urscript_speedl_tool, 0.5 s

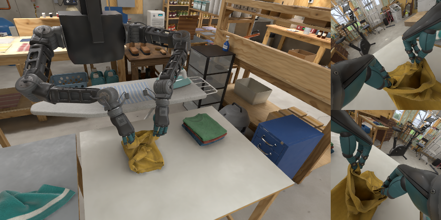R -127 609 626, 10 99 13, 58 5 -81, 0, tips 18 42 124, 23 53 127, 8 50 125, -13 47 122. L -13 603 669, -17 99 1, -19 -4 98, 0, tips 16 -37 125, 22 -50 126, 6 -49 125, -13 -47 122. Base. Camera 740, 3 57 82, 100 -5 0

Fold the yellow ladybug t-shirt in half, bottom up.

speedl(in_tool([-0.019, 0.049, 0.064, 0.10, 0.00, 0.00]), a=5) # right
rq_move(255) # right
set_thumb([0.000, 0.000, 0.000]) # right
set_index([0.000, 0.000, 0.000]) # right
set_middle([0.000, 0.000, 0.000]) # right
set_ring([0.000, 0.000, 0.000]) # right
speedl(in_tool([-0.021, -0.047, 0.064, -0.09, -0.01, 0.00]), a=5) # left
rq_move(255) # left
set_thumb([0.000, 0.000, 0.000]) # left
set_index([0.000, 0.000, 0.000]) # left
set_middle([0.000, 0.000, 0.000]) # left
set_ring([0.000, 0.000, 0.000]) # left
set_base([0.000, 0.000, 0.000])
